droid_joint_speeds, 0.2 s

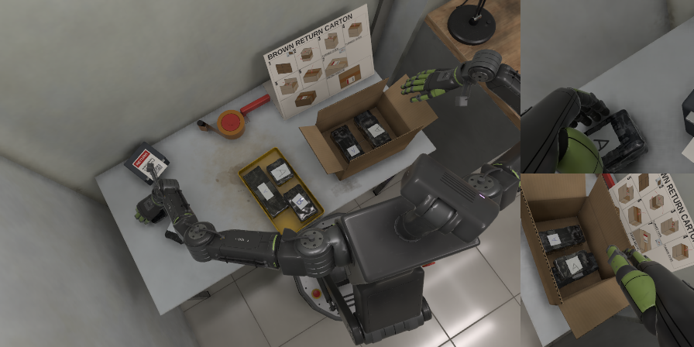R joints 56 72 -33 121 93 -96 1, 365 -305 330, -20 -20 -96, 69 66 -29, 30, tips 55 104 74, 27 143 96, 5 153 101, -17 145 97, -40 123 85. L joints 56 64 -89 50 53 -57 114, 423 695 28, 13 3 -99, 23 -97 0, 80, tips 15 1 124, 21 -94 126, 4 -95 126, -13 -95 122, -28 -96 107. Torso joints 455. Base. Camera -25 319 1482, 29 -3 -96, -31 -95 -6

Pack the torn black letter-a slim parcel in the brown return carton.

[0.00, 0.00, 0.00, 0.00, 0.00, 0.00, 0.00, 0.69, 0.000, 0.000, 0.000, 0.000, 0.000, 0.000, 0.000, 0.000, 0.000, 0.000, 0.000, 0.000, 0.000, 0.000, 0.000, -0.08, -0.10, 0.01, -0.17, 0.02, 0.10, -0.02, 0.17, 0.000, 0.000, 0.000, 0.000, 0.000, 0.000, 0.000, 0.000, 0.000, 0.000, 0.000, 0.000, 0.000, 0.000, 0.000, 0.000, 0.000, 0.000, 0.00]
